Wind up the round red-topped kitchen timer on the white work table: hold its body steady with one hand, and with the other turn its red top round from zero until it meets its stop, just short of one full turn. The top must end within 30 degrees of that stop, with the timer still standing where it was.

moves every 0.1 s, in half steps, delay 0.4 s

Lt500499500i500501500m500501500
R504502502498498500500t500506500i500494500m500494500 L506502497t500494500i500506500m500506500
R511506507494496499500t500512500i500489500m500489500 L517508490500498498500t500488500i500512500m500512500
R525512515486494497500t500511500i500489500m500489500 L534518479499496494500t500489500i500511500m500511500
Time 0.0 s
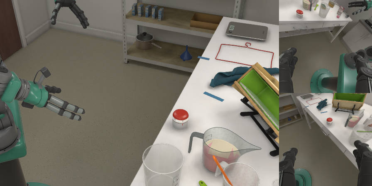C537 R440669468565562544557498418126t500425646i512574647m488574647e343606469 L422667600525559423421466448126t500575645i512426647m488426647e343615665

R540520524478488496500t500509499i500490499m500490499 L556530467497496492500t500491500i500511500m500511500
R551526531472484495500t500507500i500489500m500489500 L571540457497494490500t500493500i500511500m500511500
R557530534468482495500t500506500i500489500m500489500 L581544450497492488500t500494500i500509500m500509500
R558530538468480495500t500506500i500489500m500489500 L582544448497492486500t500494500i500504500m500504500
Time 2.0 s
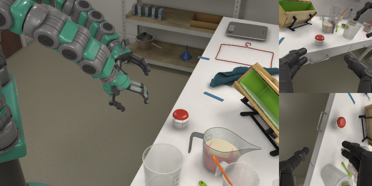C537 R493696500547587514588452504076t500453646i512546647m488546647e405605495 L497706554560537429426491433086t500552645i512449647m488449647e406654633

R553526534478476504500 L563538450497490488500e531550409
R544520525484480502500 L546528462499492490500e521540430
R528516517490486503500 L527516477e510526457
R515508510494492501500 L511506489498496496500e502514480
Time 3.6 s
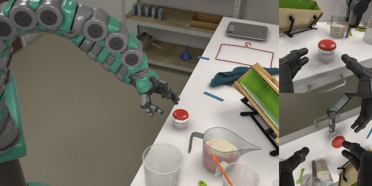C537 R512707512539592502550477583076t500453646i512546647m488546647e429613509 L524726530571527435432500426078t500546645i512452647m488452647e422674597

R500500500464418498500 L511504489i500504500m500504500
R500502500482456500500 L503500494t500496500i500503500m500503500
R500502500 Lt500487499i500510499m500510499
Lt500498500i500502500m500502500
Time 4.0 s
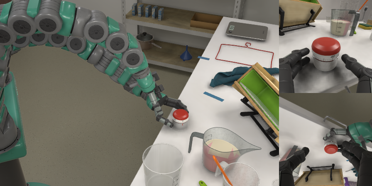C537 R512706511539592502480506598076t500453646i512546647m488546647e428614503 L532733521571528435432500427072t500545645i512456647m488456647e431681582

Lt500490499i500509499m500509499
Lt500478495i500518497m500518497
Lt500466489i500527494m500527494
Lt500466488m500527493
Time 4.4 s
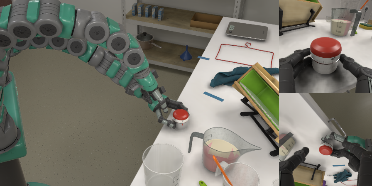C537 R512706511539592502453517587076t500453646i512546647m488546647e428615500 L533734520571527435432500426059t500538645i512462646m488462646e431683580

Lt500465488i500528493m500529493
hold
Lm500529492
hold
hold
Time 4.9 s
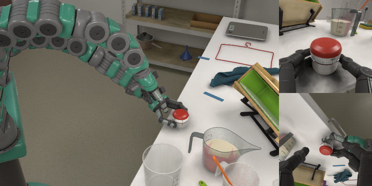C537 R512707511539592502454517587076t500453646i512546647m488546647e428615501 L533734520571527435432500426055t500536645i512464646m488464646e431683580

R500500500484466498500
R500500500470432497500
R500500502466420499500
R502500500468426499500
R514500505481452504500t500504500i500497500m500497500
R527500509493482511500t500501500i500499500m500499500
R541502510498498516500t500505500i500496500m500496500e562514541
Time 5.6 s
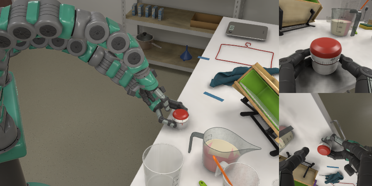C537 R512706511539592502430529565076t500453646i512546647m488546647e428616498 L533734520571527435432500426055t500536645i512464646m488464646e431683580

R553502517498502520500t500499500i500500499m500500499e578520558
R558506520498502522500i500501500m500501500e588532561
R552512521498502520500
R545522517498500518500i500501500m500501500
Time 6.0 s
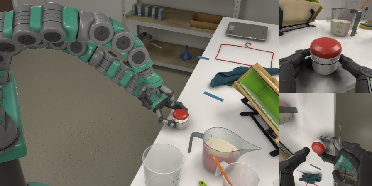C537 R516707512534594502413530538073t500455646i512545647m488545647e436619501 L533734520571527435432500426055t500536645i512464646m488464646e431683580

R543524514498500518500
R539528512498502518500e575560538 L500498500
R531540511498502518500e573566530
R519546506498500518500e560566520
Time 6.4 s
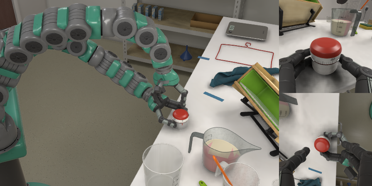C537 R527709516518598501409516539074t500454646i512545647m488545647e454628513 L533734520571527435432500426055t500536645i512464646m488464646e431683580

R510532505499500512500
R504516500501500506500
L500500500
R498502498500500500500
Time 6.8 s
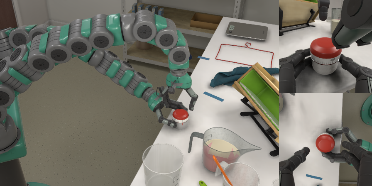C537 R534716519504600500408504539074t500454646i512545646m488545646e469642520 L533733520571527435433500426055t500536645i512464646m488464646e431682580

R500500500
hold
R500504500t500501500i500499500m500499500
R500518498t500508499i500494500m500494500
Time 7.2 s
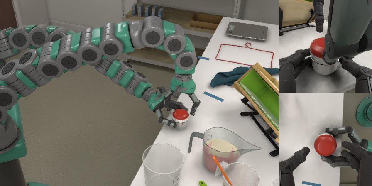C537 R534719519500600500408500539074t500454646i512545646m488545646e471645520 L533734520571527435432500426055t500536645i512464646m488464646e431683580

R500526498t500503500i500496500m500496500
R500524498t500505500i500495500m500495500
R500516500t500508500i500494500m500494500
Rt500501500i500499500m500499500
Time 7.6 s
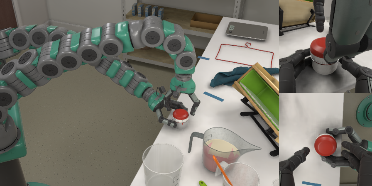C537 R534720519500600500408500539073t500455646i512545646m488545646e472645520 L533733520571527435432500426055t500536645i512464646m488464646e431683580

Rt500499500i500499500m500499500
Rt500499500i500498500m500498500
Ri500495500m500495500
Ri500495500m500495500
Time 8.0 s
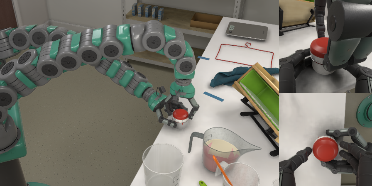C537 R534724519500600500408500539061t500461646i512539646m488539646e472646520 L533734520571527435432500426055t500536645i512464646m488464646e431683580

Ri500495500m500495500
Rt500510499i500493499m500493499
Rt500524495i500484497m500484497
Rt500536488i500475493m500475493
Ri500474493m500473493
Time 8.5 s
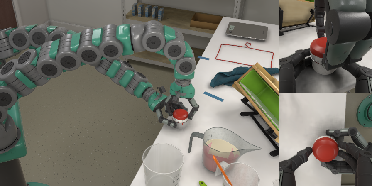C537 R534724519500600500408500539058t500460646i512535647m488535647e472646520 L533734520571527435432500426055t500536645i512464646m488464646e431683580

Rt500535488i500471492m500471492
hold
hold
R500500498500524500500
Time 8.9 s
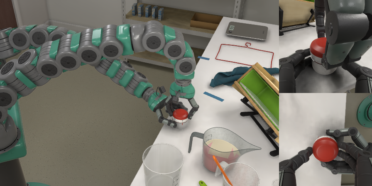C537 R534725519500600500408500539053t500464645i512534646m488535647e472646520 L533733520571527435432500426055t500536645i512464646m488464646e431683580

R500500498500552500500
R500500500500578500500
R502500502500594500500
R502500500500602500500e500520518
R500500500498604500500
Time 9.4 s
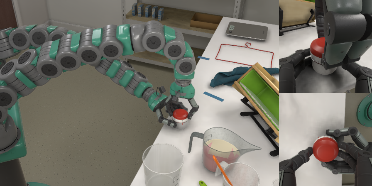C537 R534725519500600500413500549053t500464645i512534646m488535646e472647520 L533733520571527435432500426055t500536645i512464646m488464646e431683580

R498502500498604502500e501514512
R500500500500604500500e501506506
R500500500500604500500e500502502
R500500500500604500500e502500500 L500498500
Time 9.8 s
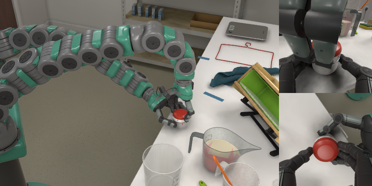C537 R535724519500600500456500590053t500464645i512534646m488535646e472649522 L533733520571527435432500426055t500536645i512464647m488464646e431683580

R500500498498604500500e502502502
R502500500498604500500e502500500
R500500500500604500500e502502500 L500500502
R500500500500604500500e502502498
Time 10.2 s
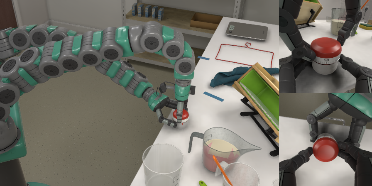C537 R534725519500600500539500592053t500464645i512534646m488535646e472651523 L533733520571527435432500426055t500536645i512464647m488464646e431682580

R500500500500604500500e502500498
R500500498500604500500e502502500
R500500500500604500500e500500498
R500500500500604500500e502500500
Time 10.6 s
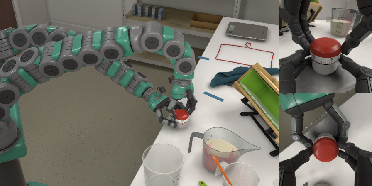C537 R534724519500600500588500548053t500464645i512534646m488535646e472651523 L533733520571527435432500427055t500536645i512464647m488464646e431682580

R500500500500604500500e500500500
R500500500500604500500e500498498
R500500498500604500500e500502500
R500500498500606500500e500502502
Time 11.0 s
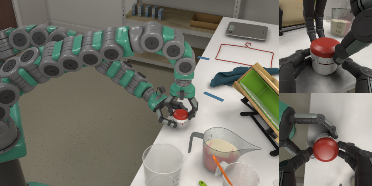C537 R534725519500600500593500464053t500464645i512534646m488535646e472651523 L533733520571527435432500427055t500536645i512464647m488464646e431682580

R500500500500606500500e500504504
R498500500500604500500e500500500
R500500500500604500500e500500500
R500500498500602500500e500494496
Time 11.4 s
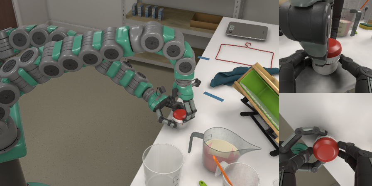C537 R534725519500600500543500410053t500464645i512534646m488534646e472651524 L533733520571527435432500427055t500536645i512464647m488464646e431682580

R500500500500594500500e499490490
R498500500500584500500e500496496
R498500500500566500500e500500500
R500500500500548500500t500527493i500478495m500478495e499494494
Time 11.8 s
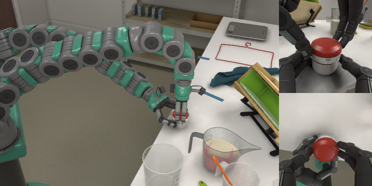C537 R534725519500600500476500403053t500464645i512534646m488534646e472651524 L533733520571527435432500427055t500536645i512464647m488464646e431682580

R500500498500526500500t500509499i500492499m500492499
Rt500499500i500501500m500501500 Li500529492
Rt500499500
Rt500499500i500502500m500502500
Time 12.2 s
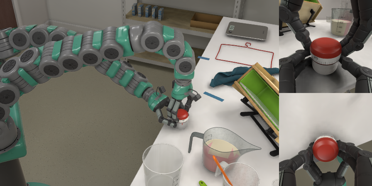C537 R534725519500600500422500437053t500464645i512534646m488534646e472650523 L533733520571527435432500427055t500536645i512464647m488464646e431683580

Rt500499500i500502500m500502500
Rt500498500i500504500m500504500
Rt500498500m500503500
Ri500502500
Ri500502500
R500500500500494500500i500501500
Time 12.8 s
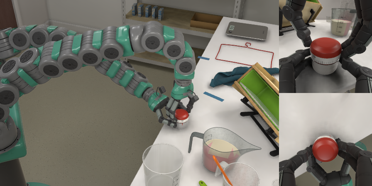C537 R534725519500600500418500443059t500460645i512536647m488537647e472649523 L533734520571527435432500426055t500536645i512464647m488464646e431683580

R500500500500466500500
R500500500502434500500
R498500500502410500500
R500500500500400500500t500502500i500498500m500499500
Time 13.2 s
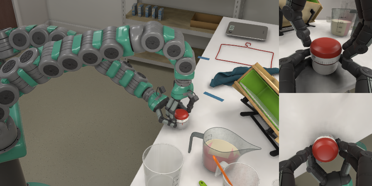C537 R534725519500600500419500441063t500459645i512540647m488539647e472649522 L533733520571527435432500426055t500536645i512464647m488464646e431683580

R500498500500410500500t500505500i500497500m500497500
R502498500500430500500t500499500i500499500m500499500
R500500498500460498500t500501500
R500500500
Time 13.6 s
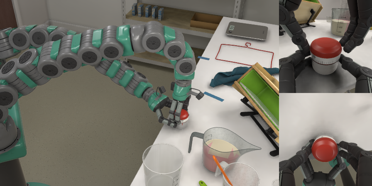C537 R534725519500600500458500409063t500459645i512540647m488539647e472648521 L533734520571527435432500426055t500536645i512464647m488464646e431683580

R500498502502498500500
Rt500500501i500497500m500497500
R500500500t500499500i500495500m500495500
Ri500495500m500495500
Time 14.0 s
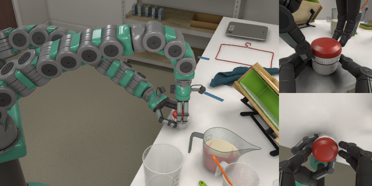C537 R534725519501600500499500400061t500460645i512538647m488538647e472646519 L533733520571527435432500426055t500536645i512464647m488464646e431683580

Ri500495500m500495500
Ri500499500m500499500
Rt500514498i500491498m500491498
Rt500528493i500481495m500481495
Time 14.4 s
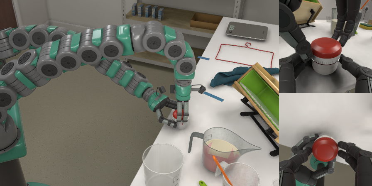C537 R534724519500600500499500400058t500459646i512534647m488534647e472646519 L533733520571527435432500426055t500536645i512464647m488464646e431683580

Rt500536488i500473492m500473492
R500500500t500534489
Rt500535489i500471492m500471492
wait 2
R500500500500534500500
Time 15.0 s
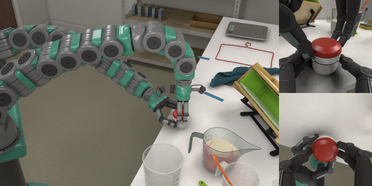C537 R534725519500600500499500400053t500463645i512533646m488533646e472646519 L533733520571527435432500426055t500536645i512464647m488464646e431683580

R500500500500568500500
R500500500500588500500
R500498500500594500500
R500498500500590500500
R500500500498582500500
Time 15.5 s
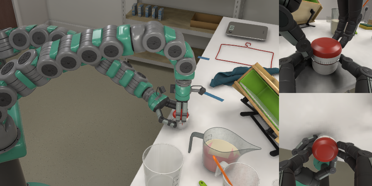C537 R534725519500600500475500403053t500463645i512533646m488533646e472647520 L533733520571527435432500426055t500536645i512464647m488464646e431683580

R500500500498562500500
R500500500500540500500
R500500500500520500500
R500500500500510500500 Lt500468490i500531490m500531491
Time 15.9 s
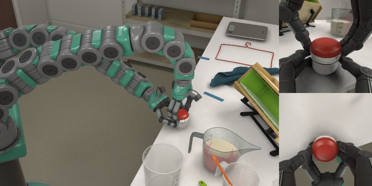C537 R534724519500600500426501432053t500463645i512533646m488533646e472648521 L533733520571527435432500426055t500536645i512464647m488464646e431682580

hold
hold
Rt500527493i500478494m500478494 Lt500476494i500524493m500525494
Rt500509499i500492499m500492499 Lt500492499i500509499m500509499
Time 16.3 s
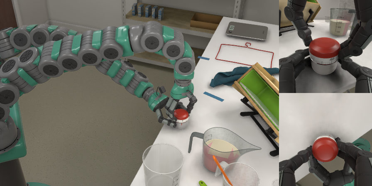C537 R534725519500600500412500452053t500463645i512533646m488533646e472650523 L533733520569527433430500428055t500534644i512463647m488462647e432682581

Rt500499500i500501500m500501500 Lt500501500i500499500m500499500
Rt500499500m500501500 Lt500501500i500499500m500499500
Rt500499500i500502500m500502500 Lt500501500i500498500m500498500
Rt500499500i500502500m500502500 Lt500501500i500498500m500498500
Rt500498500i500504500m500504500 Lt500503500i500496500m500496500
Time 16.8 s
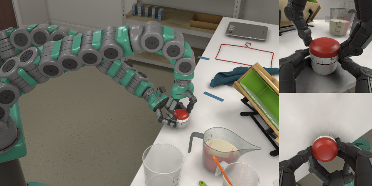C537 R534725519500600500412500452054t500462645i512533646m488533646e472650523 L533734520569527433430500428056t500535644i512462647m488462647e432682581

Ri500503500m500503500 Li500497500m500498500
Rt500498500 Li500499500
Rt500500499i500503500m500502500 Lt500503501
R500498500t500499500i500505500m500504500 L498498500t500505501i500499499m500498499
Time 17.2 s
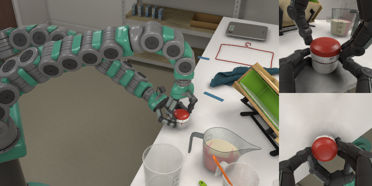C537 R534725519500600500411500453059t500459645i512535647m488535647e472650523 L533733520571527435432500427061t500538644i512460648m488460647e431683581

R500490500t500494500i500510500m500509500 L491496509t500510501i500493499m500493499
R498480500t500488501i500513500m500514500 L480492520i500492499m500492499
R492462497501494492500i500511500m500511500 L462482538t500506500m500494500
R486450495499486486500t500494500 L447474549
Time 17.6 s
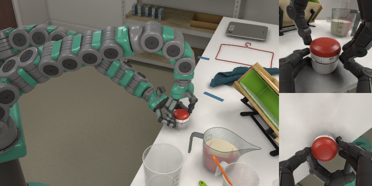C537 R534724519500600500411500454065t500457645i512540647m488539647e471650523 L533733520571527435432500426068t500542645i512458647m488458647e431682580

R477448492500484482500 L445464551e471448588
R473460491500484482500 L449466545e477448584
R469466489500484482500 L453464543e480450576
R463472488498484482500 L462466534e482458560
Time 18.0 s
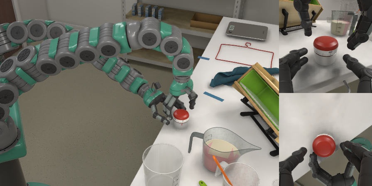C537 R533717518505600500414505450089t500446646i512552647m488552647e466642521 L526729527571527435433500426083t500550645i512450646m488450647e426677591

R455476487498484480500 L471474527
R449482483498484480500 L482478522
R446488480496482479500 L489490511
R446492482496482479500
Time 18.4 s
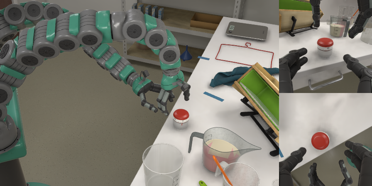C537 R527710516519598501422516440090t500446645i512553647m488552647e452627511 L516722536571527435433500426084t500551645i512450646m488450647e420668606

R455496485498486484500e436482459
R471500489497490490500
R486498497 L500500500
R496502498500498500500
